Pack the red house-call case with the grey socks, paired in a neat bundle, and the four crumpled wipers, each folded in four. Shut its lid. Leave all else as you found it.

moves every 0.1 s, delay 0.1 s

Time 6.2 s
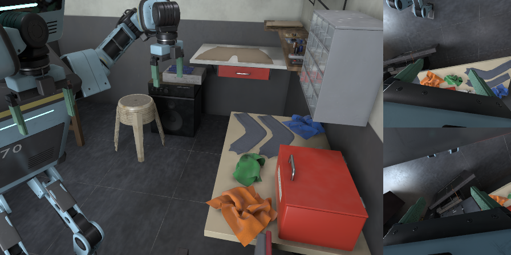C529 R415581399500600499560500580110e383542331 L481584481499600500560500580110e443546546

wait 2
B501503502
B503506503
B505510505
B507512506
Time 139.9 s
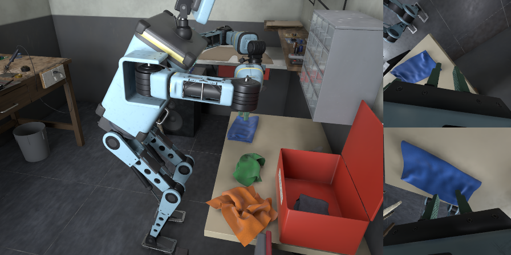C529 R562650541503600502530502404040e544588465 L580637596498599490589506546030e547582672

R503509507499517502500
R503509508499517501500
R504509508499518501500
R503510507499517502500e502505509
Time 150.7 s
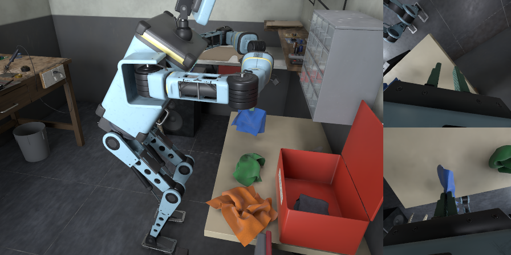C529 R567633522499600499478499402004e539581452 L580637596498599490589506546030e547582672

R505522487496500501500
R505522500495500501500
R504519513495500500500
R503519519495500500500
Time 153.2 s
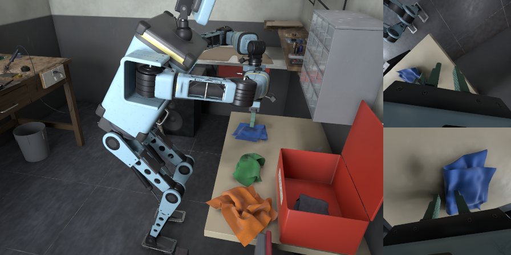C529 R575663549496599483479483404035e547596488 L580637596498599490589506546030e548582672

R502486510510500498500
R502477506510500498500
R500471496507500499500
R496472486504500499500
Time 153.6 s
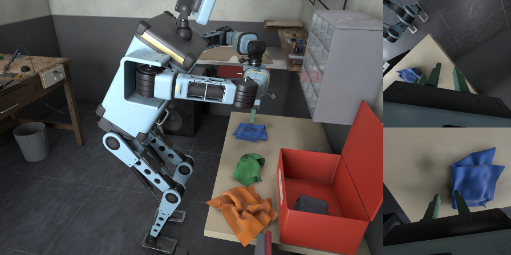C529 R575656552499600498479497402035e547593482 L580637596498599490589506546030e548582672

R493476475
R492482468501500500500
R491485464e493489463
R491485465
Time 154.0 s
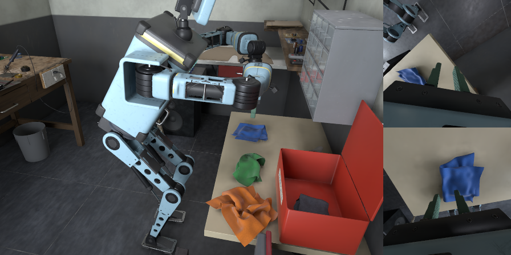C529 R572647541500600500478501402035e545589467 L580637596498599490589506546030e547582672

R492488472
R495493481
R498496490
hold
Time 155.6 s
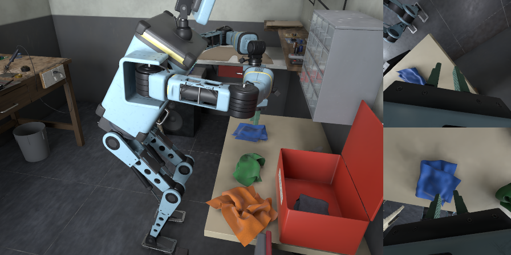C529 R571648525500600500530500405030e541590454 L580637596498599490589506546030e548582672

R501507494500483500500
R501507494500482500500
R502507494500482500500
R502507495501483500500
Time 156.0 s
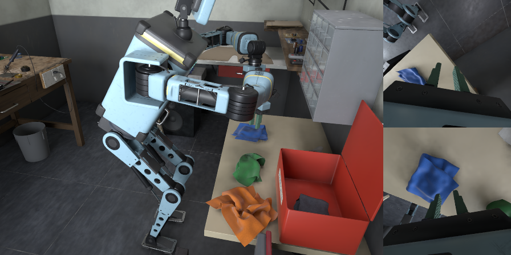C529 R571652522500600500554500416030e540591453 L580637596498599490589506546030e548582672

R502508494501483500500
R501508494500483500500
R501508494500482499500
R502508495500482499500e499499497
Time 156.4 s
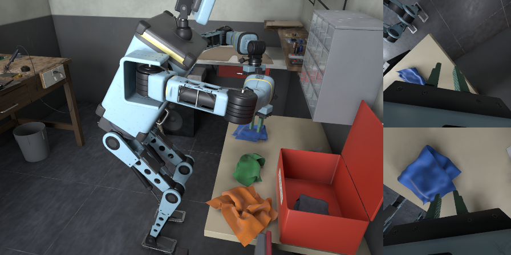C529 R572655520500600501574501433030e539593451 L580637596498599490589506546030e548582672

R503511495500483500500
R503514495500483500500
R503518495500485500500
R503520496500488500500
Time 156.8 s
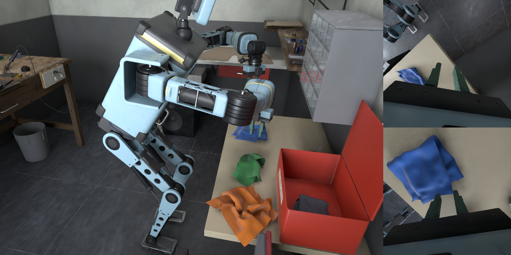C529 R573661518499600500588501453030e538594450 L580637596498599490589506546030e548582672

R501519498500493500500
R500516499
R500508500
hold
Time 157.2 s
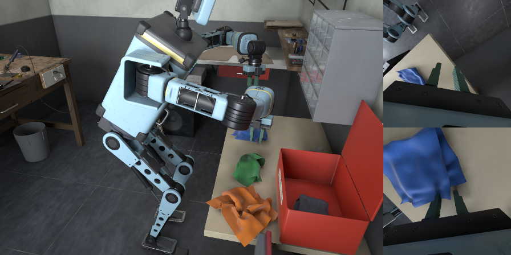C529 R573667517499600500591501459030e538598451 L580637596498599490589506546030e548582672

R500503500
hold
R500503500500500500470
hold
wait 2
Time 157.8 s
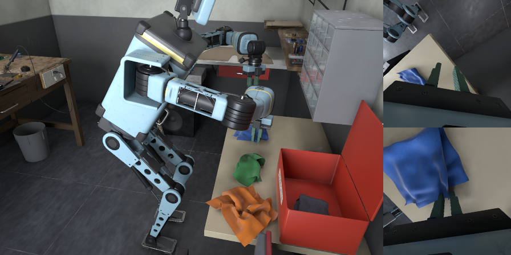C529 R573667517499600501591501459002e538598450 L580637596498599490589506546030e548582672

hold
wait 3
R500499500
R502496499500499500500
R504491499500497500500
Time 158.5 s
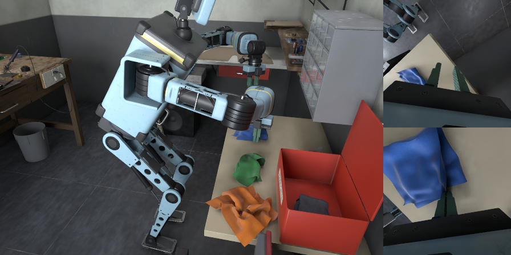C529 R574666517499600501591501459002e538597450 L580637596498599490589506546030e548582672

R506487499500496500500
R508487500500494500500
R510490501500493500500
R512494503500491499500
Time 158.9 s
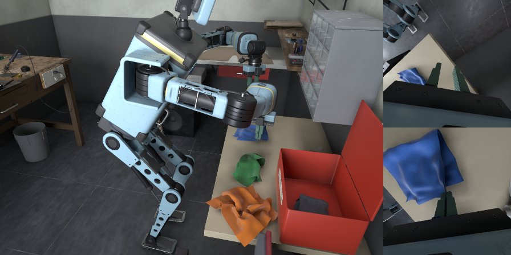C529 R576662517499600501594501466002e539595451 L580637596498599490589506546030e548582672

R513498505500490499500
R512502506500491500500
R509506506500492500500
R505508505500494499500
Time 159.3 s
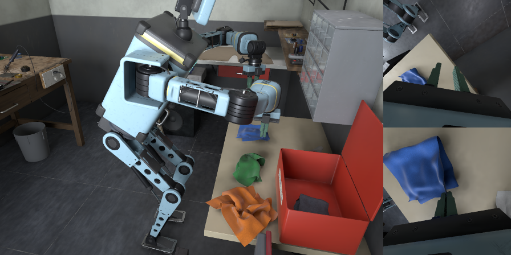C529 R582661519499600500598501479002e541595456 L580637596498599490589506546030e548582672

R503506503500497499500
R502503502
R501501501500499500500
hold
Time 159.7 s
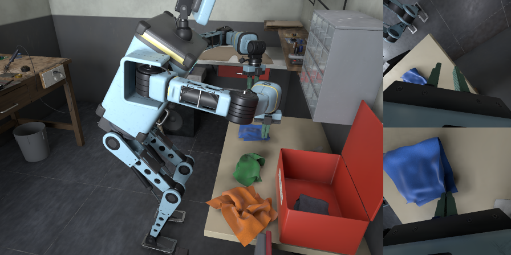C529 R583663520500600500599500483002e541596457 L580637596498599490589506546030e548582672

hold
R502500499
R504499498
R505499499
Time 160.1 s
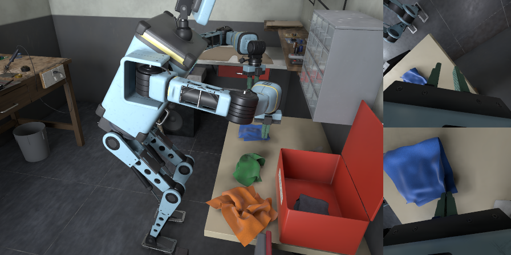C529 R583663520500600500599500484002e541596457 L580637596498599490589506546030e548582672

R505499499
R503499500
hold
hold
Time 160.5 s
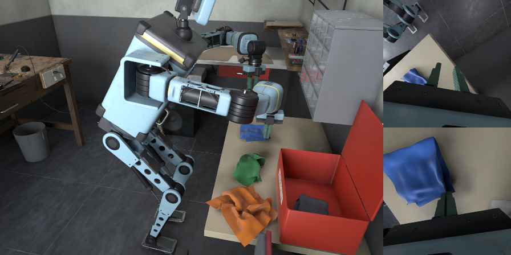C529 R585663520500600500599500484002e541596458 L580637596498599490589506546030e548582672

hold
R502499499500500500526
R504499499
R505498499
R504497499
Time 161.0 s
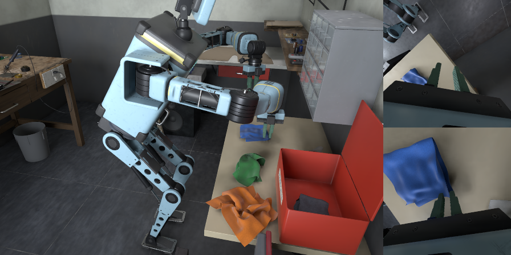C529 R586663519500600500599500484028e541595458 L580637596498599490589506546030e548582672

R503492499500503500500
R501486500500506500500
R499482500500509500500
R497482500500512500500
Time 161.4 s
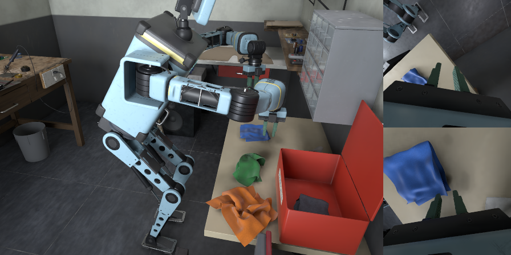C529 R587658519500600501597500478028e542593458 L580637596498599490589506546030e548582672

R495486501500515501500
R493491502500516501500
R493494502500517500500
R492494502499517500500
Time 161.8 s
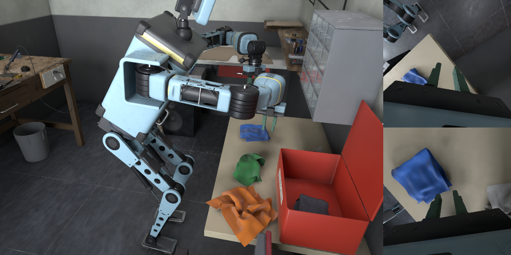C529 R585653520499600501590501457028e541591456 L580637596498599490589506546030e548582672

R492494502499517500500e500493499
R492494503500517500500
R493495502500517501500
R492495501500517501500
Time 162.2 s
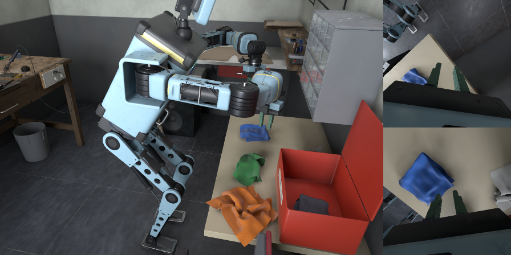C529 R581650521500600500576500435028e541589456 L580637596498599490589506546030e548582672

R492494502500516500500
R492494502500516500500
R493494502500517500500
R492494502500517500500
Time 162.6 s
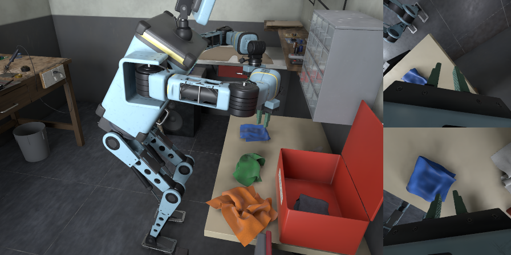C529 R578648521500600500558500418028e541588454 L580637596498599490589506546030e548582672

R492494502500517501500
R492494502500516501500
R494496501500513500500
R496497501500509500500
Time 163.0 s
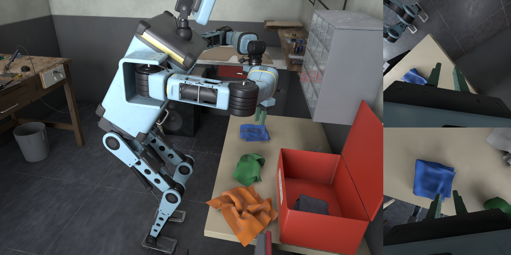C529 R575645522500600500536500407028e540587453 L580637596498599490589506546030e548582672

R498499500500505500500
hold
R500500500
hold
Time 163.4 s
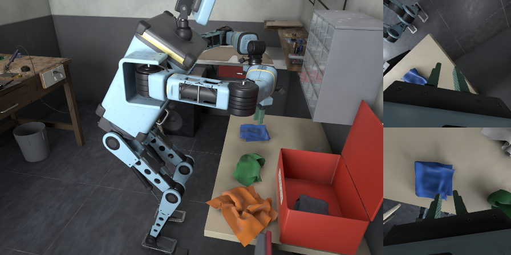C529 R574645522500600500530500404028e540587453 L580637596498599490589506546030e548582672

R500501500500500500522
R499505500500503500500
R498509500501507500500
R497514500501511500500
R496517500501514501500
